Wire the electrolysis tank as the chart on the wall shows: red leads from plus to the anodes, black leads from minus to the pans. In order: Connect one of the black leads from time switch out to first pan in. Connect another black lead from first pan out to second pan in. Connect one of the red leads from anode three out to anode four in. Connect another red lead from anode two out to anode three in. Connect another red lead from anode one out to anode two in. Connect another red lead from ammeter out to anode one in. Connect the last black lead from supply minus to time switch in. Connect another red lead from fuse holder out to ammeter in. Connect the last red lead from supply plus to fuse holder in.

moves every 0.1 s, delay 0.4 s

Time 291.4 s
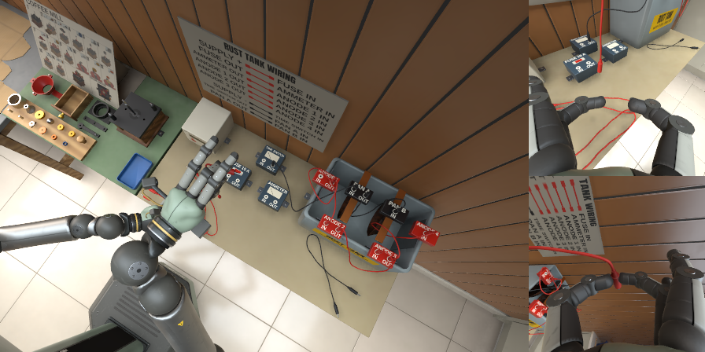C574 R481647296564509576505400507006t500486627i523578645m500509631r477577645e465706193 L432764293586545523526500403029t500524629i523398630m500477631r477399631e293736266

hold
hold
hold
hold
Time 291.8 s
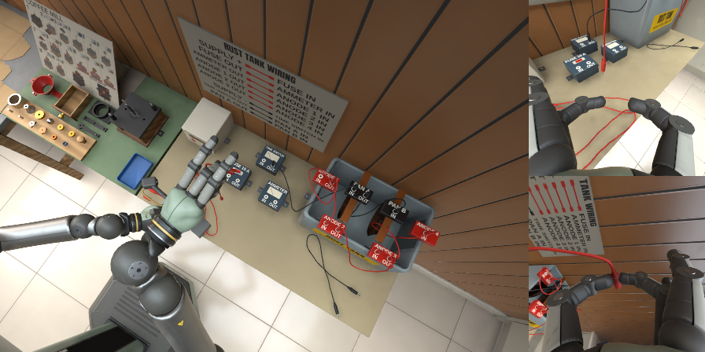C574 R481647296564509576505400507006t500486627i523578645m500509631r477577645e465706193 L432764293586545523526500403029t500524629i523398630m500477631r477399631e293736266

hold
hold
hold
hold
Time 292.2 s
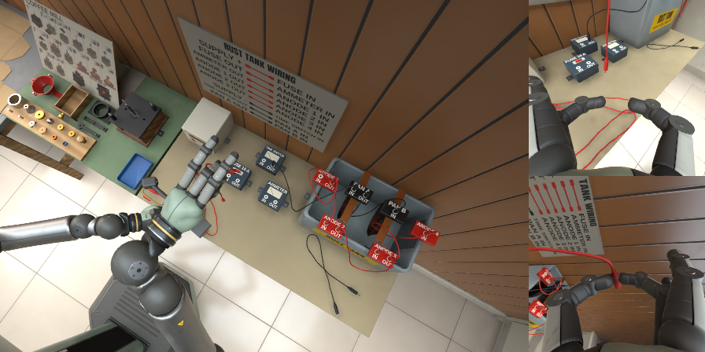C574 R481647297564509576505400507006t500486627i523578645m500509632r477577645e465706193 L432764293586545523526500403029t500524629i523398630m500477631r477399631e293736266

hold
hold
hold
hold
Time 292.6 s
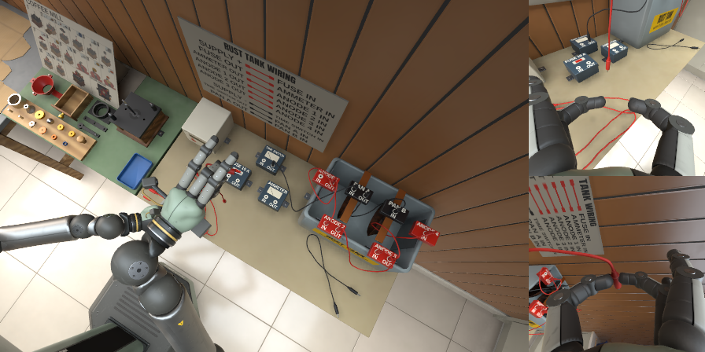C574 R481647297564509576505400507006t500486627i523578645m500509632r477577645e465706193 L432764293586545523526500403029t500524629i523398630m500477631r477399631e293736266

hold
hold
hold
hold
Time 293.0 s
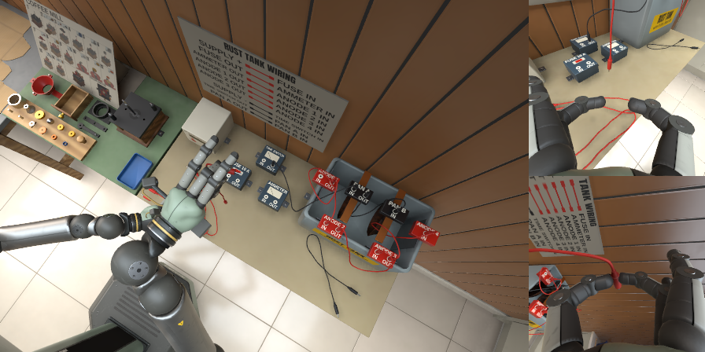C574 R481647297564509576505400507006t500486627i523578645m500509632r477577645e465706193 L432764293586545523526500403029t500524629i523398630m500477631r477399631e293736266

hold
hold
hold
hold
